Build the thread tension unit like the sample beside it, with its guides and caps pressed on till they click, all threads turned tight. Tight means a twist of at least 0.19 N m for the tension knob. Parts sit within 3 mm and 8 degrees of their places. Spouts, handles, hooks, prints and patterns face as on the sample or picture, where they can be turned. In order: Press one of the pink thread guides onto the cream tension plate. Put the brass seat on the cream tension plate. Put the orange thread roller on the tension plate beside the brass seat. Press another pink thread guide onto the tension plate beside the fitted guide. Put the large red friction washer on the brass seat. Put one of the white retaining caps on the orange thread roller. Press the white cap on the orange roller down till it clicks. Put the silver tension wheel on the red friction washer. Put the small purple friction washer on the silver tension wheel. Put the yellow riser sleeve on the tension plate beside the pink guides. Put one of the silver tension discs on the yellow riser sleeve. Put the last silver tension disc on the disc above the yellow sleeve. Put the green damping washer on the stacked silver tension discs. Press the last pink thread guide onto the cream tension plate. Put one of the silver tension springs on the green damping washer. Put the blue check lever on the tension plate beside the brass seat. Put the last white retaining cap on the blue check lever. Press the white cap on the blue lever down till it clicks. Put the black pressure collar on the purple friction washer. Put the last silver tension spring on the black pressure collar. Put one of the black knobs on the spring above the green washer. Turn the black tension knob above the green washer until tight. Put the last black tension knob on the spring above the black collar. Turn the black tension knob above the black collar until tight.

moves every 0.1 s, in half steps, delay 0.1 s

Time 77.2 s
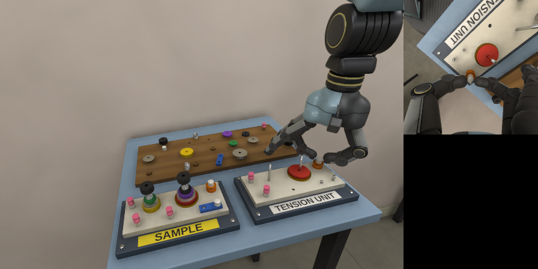C530 R565583353496600503415495552013t500481657i530613665m500517660r470613666e575412296

R464474517t500490501i500507495m500510500r500509493
R437482529498500500500t500488501i500505496m500511500
R416494539498500498500t500491500i500503498r500502498
R408504544498500498500m500505500r500502498
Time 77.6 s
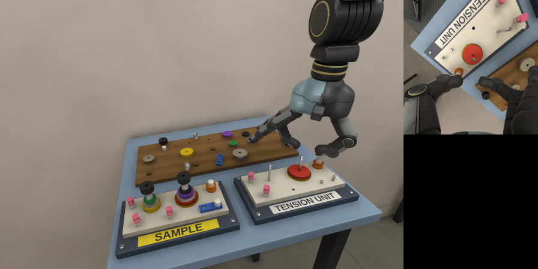C530 R557578357496600502415495552035t500470658i530622659m500528660r470623659e572411294

R404512546i500501499
R406514546r500503497
R410514544500500500500i500500499
R416514539500500498500i500504496
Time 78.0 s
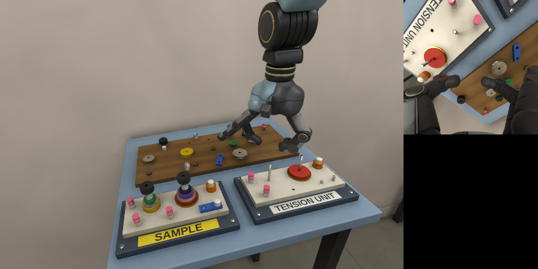C530 R537581367497600501415497552042t500466657i530621660m500531660r470622659e561416301

R429516532i500505496
R446516525500500500500
R466514517
R481510510i500501499
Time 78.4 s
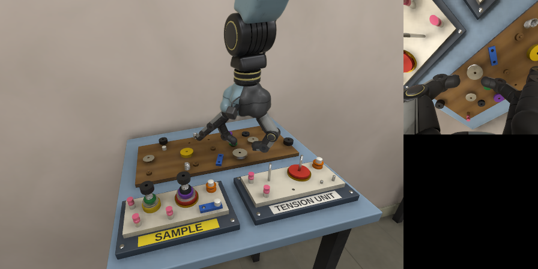C530 R523584373499600501415499552042t500466658i530624657m500531660r470622659e551422306

R492504503
hold
hold
hold
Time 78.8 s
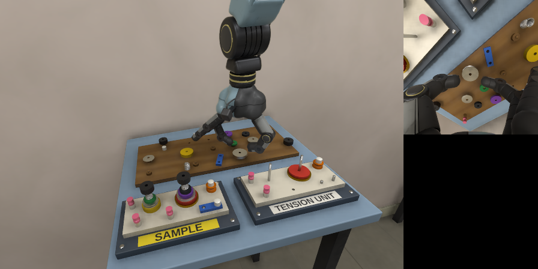C530 R522585374498600501415498552042t500466658i530625657m500531660r470622659e550423308

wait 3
R500510500
R500518498
R500524498
R500520500
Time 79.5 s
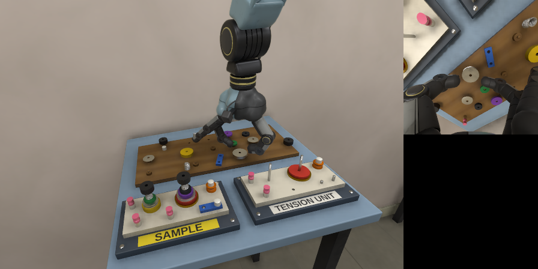C530 R522587374498600501415498552042t500466658i530625657m500531660r470622659e549424309

R500514500
R500508500
R500504500
R500502500
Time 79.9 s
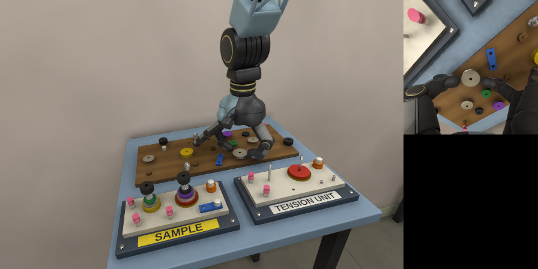C530 R522590374498600501415498552042t500466658i530625657m500531660r470622659e549426311

Rt500503501m500498500r500503497
Rt500506501m500494500
Rt500509500m500491500
Rt500503500m500499500r500503497
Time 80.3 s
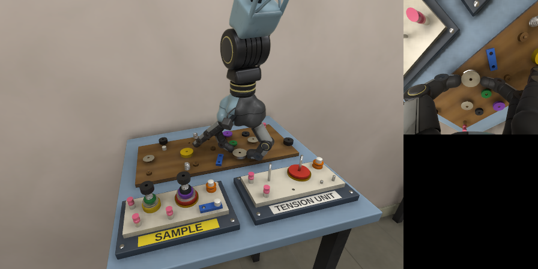C530 R522590374498600501415498552036t500469658i530625657m500528660r470622660e549426311

Rt500500499i500497502m500498498r500501499
Ri500494505m500497497r500498501
Rt500501499i500493506m500495498r500497502
Ri500492506m500497499r500498502
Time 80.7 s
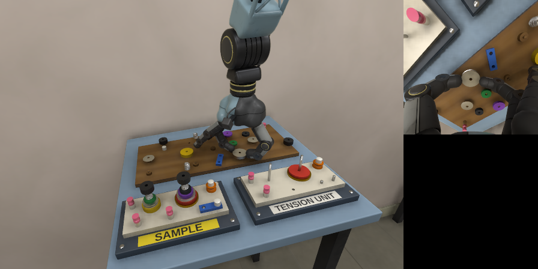C530 R522590374498600501415498552034t500470658i530621660m500527659r470618663e549426311

Rt500502499i500492506
Ri500493505m500498500r500502499
Ri500494504
Rt500503499m500497499
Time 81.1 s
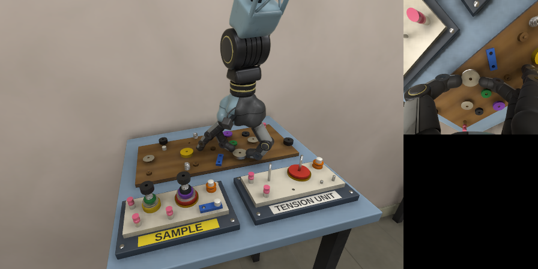C530 R522590374498600501415498552033t500470658i530612667m500527659r470615665e549426311

R500500500i500496502m500496499r500499500
Rr500498501
R500498500i500499501r500497502
Rt500503499i500499501m500495499r500494504
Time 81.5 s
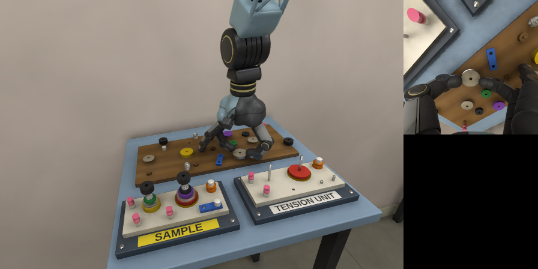C530 R522590374498600501415498552032t500471658i530607669m500526659r470614666e549426311

R498498500t500504499i500497502r500493504
R498496500t500505498i500494503m500494498r500493504
Ri500493504m500493497r500492504
R500496500t500506498i500493504m500492497r500492505
